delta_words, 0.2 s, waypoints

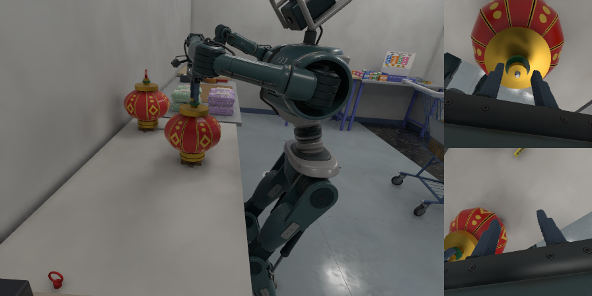R -59 213 1320, -31 95 0, 45 15 88, 60. L -94 262 1072, 0 100 1, -32 0 95, 45. Base. Camera 1319, 3 41 91, 100 -8 0

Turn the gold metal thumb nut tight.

R right 0 L down 1 ccw 24 B500500500
